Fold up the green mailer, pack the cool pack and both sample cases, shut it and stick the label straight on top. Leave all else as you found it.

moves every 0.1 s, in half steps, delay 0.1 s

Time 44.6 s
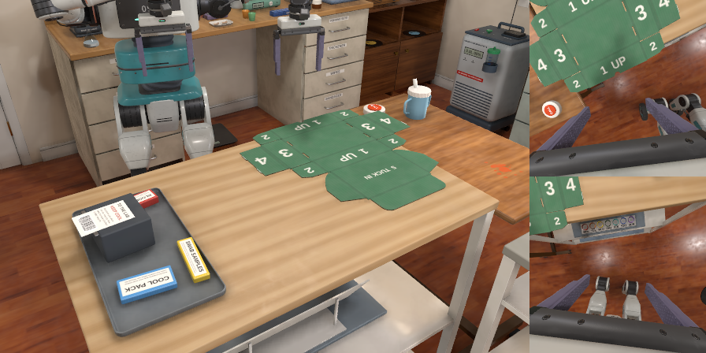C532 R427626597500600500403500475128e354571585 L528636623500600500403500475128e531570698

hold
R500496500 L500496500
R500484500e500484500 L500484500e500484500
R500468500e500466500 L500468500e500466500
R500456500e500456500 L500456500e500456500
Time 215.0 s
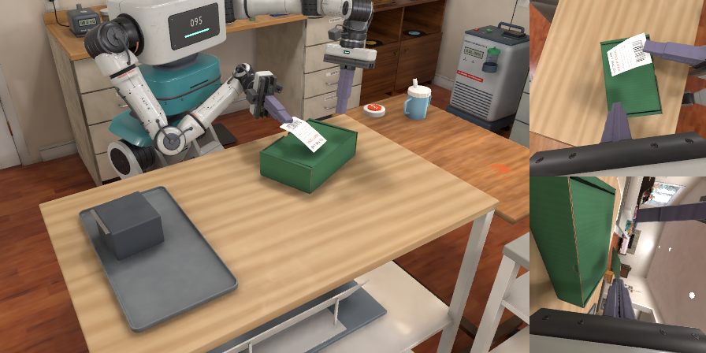C532 R522637538540516410516402490000e439656558 L553638547488597477418504558000e541584633

R515502516502504501500e523484508
R505504503
hold
R501502498500498500500
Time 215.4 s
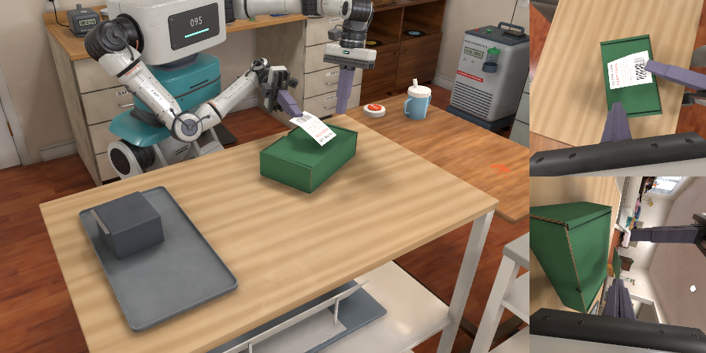C532 R524638540538516409516402489000e442653559 L553638546488597477418504558000e541584633

R500500500
R500512500 L492504488
R500530500501498498500 L480510467
R498542499502498501500 L470514451500502500500
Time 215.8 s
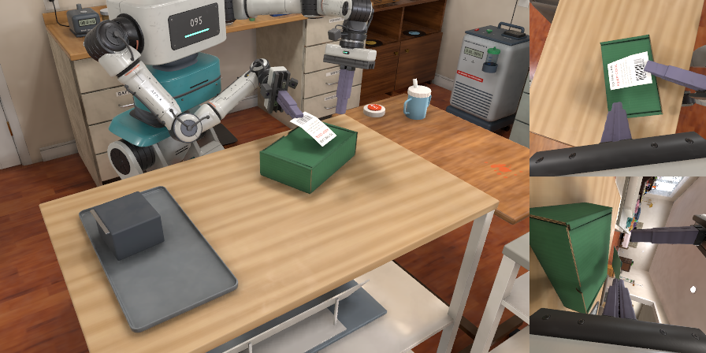C532 R524640540539516409516402489000e441655559 L552638545488597477418503557000e540584630

R498540499 L468514446
R497534503503500503500 L469516448
R493528506503500503500 L470522451
R493520506503500503500 L475532460
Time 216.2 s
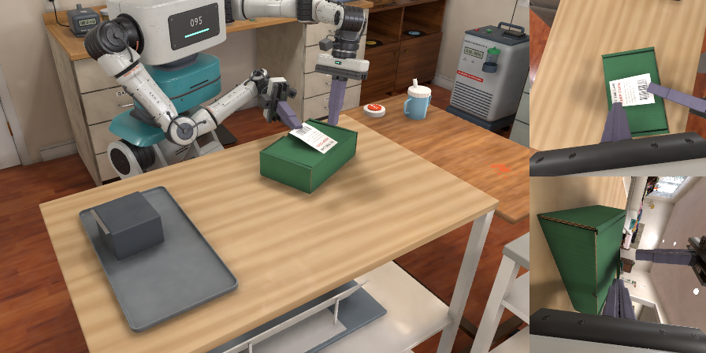C532 R523649541539518410517402488000e438657560 L544643532488597478419503558000e534586619

R497514503e502500492 L481544469
R499508502e504496486 L489546482e492518488
L494542493e499516497
R500498500500500500510 L500528500e503514503
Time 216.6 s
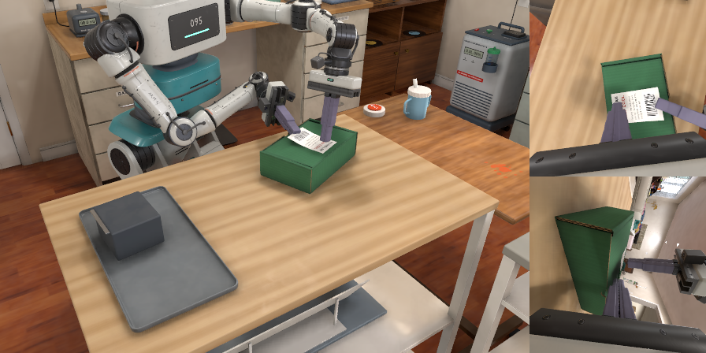C532 R523651541539519410518403487000e438656558 L541651527488597478419503558000e532590615

R500494500500500500509 Le503508503
hold
hold
hold
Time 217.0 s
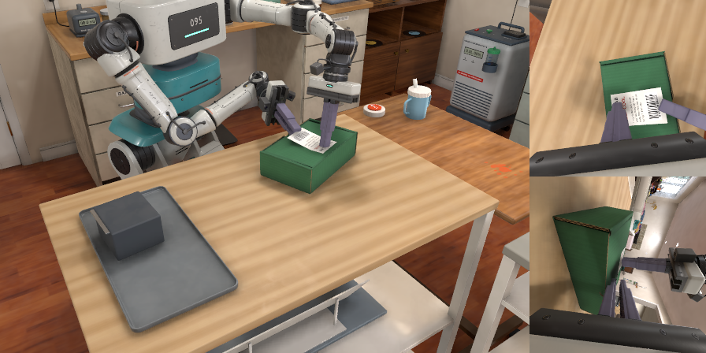C532 R523650541539519410518403487009e438656558 L541653527488597477419504558000e532591616

hold
R487498509
R467496524
R451500530505494503500e476514491
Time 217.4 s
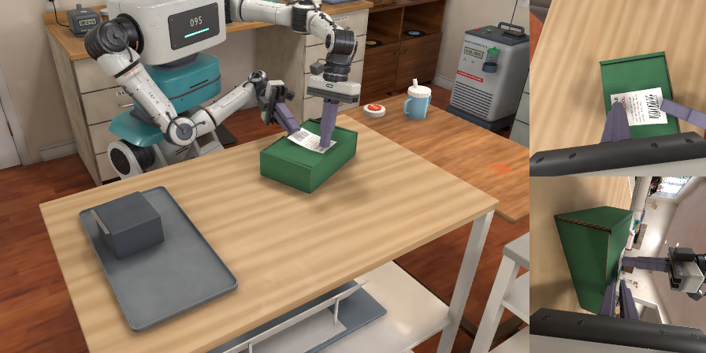C532 R521649543539519410518403487009e437657559 L541653527488597477419504558000e532591616

R444510527516482512500e449528486
R450530508523472517500e427536486
R466550487526472516500
R486546478520478514500
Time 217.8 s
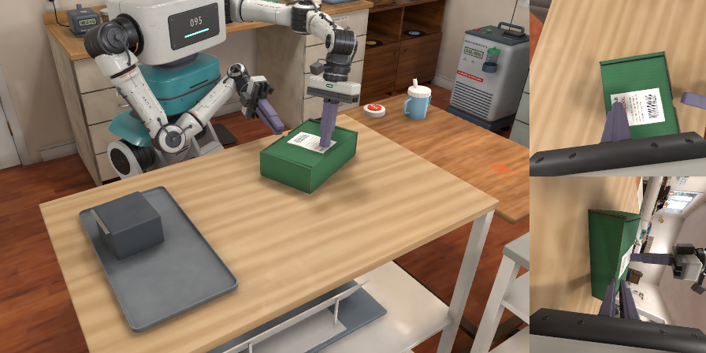C532 R509656546552538423532408476009e423664554 L541653527488597477419504558000e532591616

R503524484e473508492
R509508491e491504509 L493510506
R506504496 L483510514
L469512525
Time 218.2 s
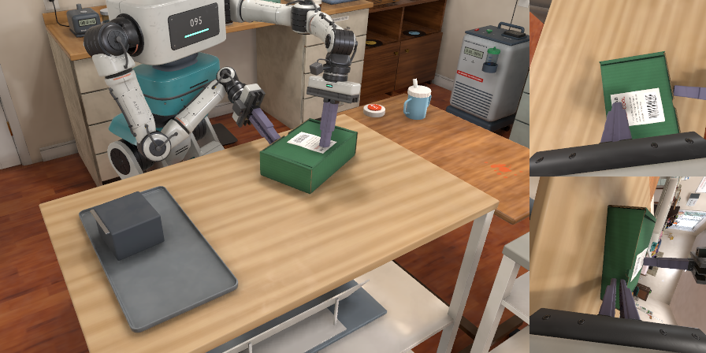C532 R509659543554542427535410475009e419665553 L540653528489597476419505558000e534591618

L460512530501502503500
L456512533e520502533
L454512534e515498529
L454512534e513502524
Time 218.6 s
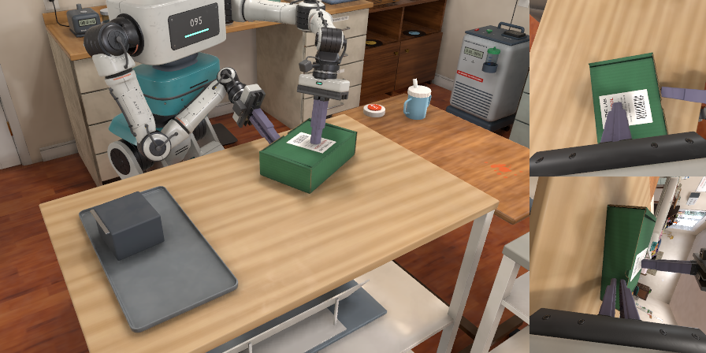C532 R509659544554542427535410475008e419665553 L532653534489596476419505558000e538591625

L454512534e511502523
L454512534
L456512533
L467512524
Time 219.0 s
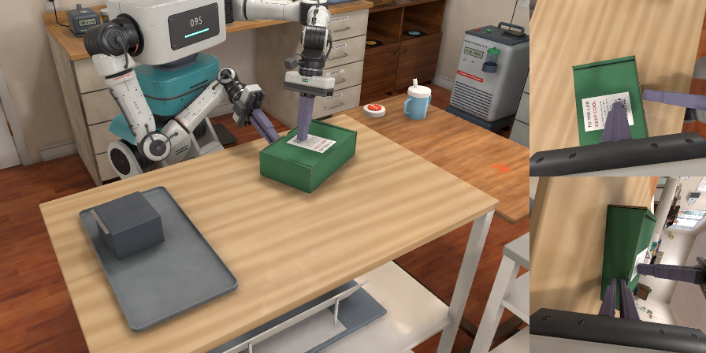C532 R509659544554542427535410474008e419665553 L523653540489596475419506558000e540590631

L480510515
hold
hold
hold
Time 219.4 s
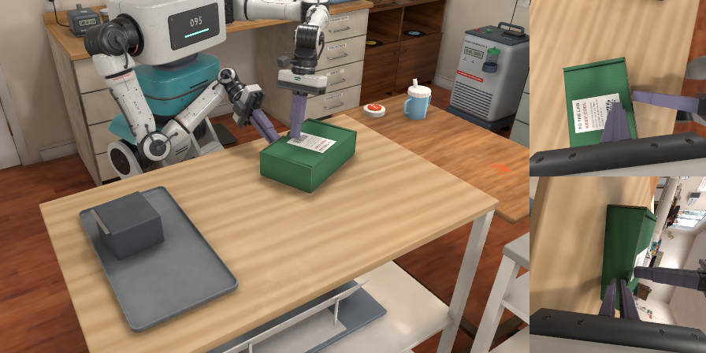C532 R509659544554542427535410474008e419665553 L521653542488596476419505558000e541590632

R495482502e512496492 L497492503
R488466508500500500540e517494492 L502472505501500503540
R486458502500500500540e515494496 L525450518490500507540
R485454495501500498540 L546442539481500513540
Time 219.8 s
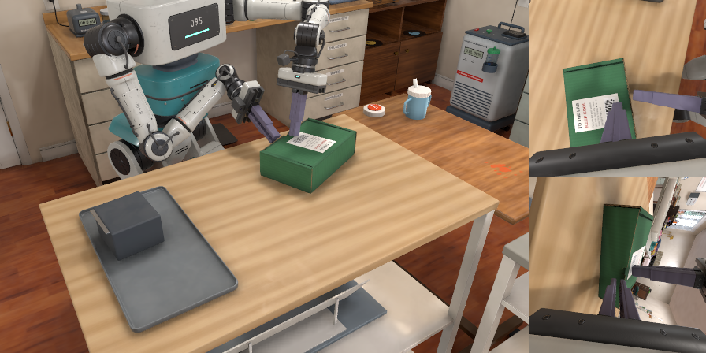C532 R508654544554542427535410474009e422664552 L522649542487596476419504559000e542589636

R486452491501500498540e508498506 L554440549475498515540
R485452489498500499529e511498509 L554442549474498514540
R484454486e514494504 L553442547475498515530
R486454487e513494510 L555442547475498515500
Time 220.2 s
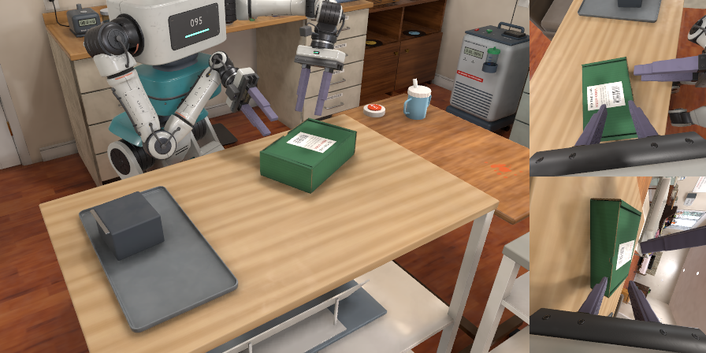C532 R504644542555541427535410475049e424663553 L534636553477588458418506557069e545591658

R485454489e516494514 L555440547475498515500
R487456490498502499500e514496517 L552444546477500516500
R491470491e509498513 L534462531484500510500
R495488496 L516484514493500506500
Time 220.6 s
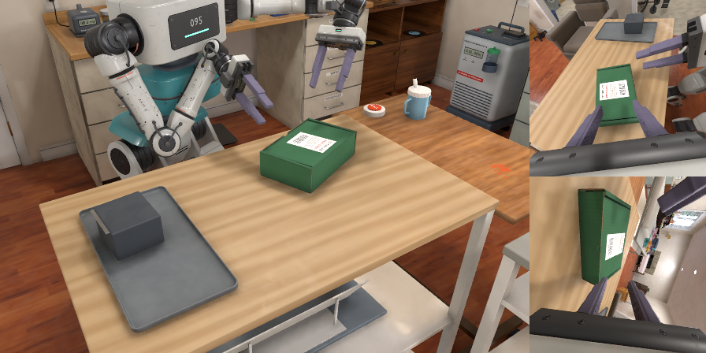C532 R501634540554541427534409475050e427662556 L546623563468575443416507555070e544593671

R498496499 L503496503
R500498500 L502500501500500500500
hold
hold
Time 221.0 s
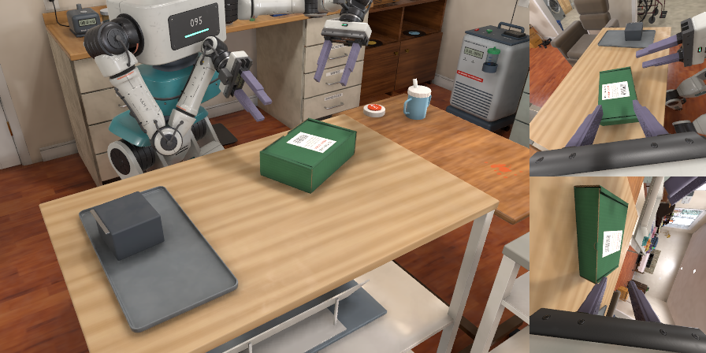C532 R501633539554541426534409475050e428662556 L546622564467574441417506555070e544593672

hold
hold
hold
hold
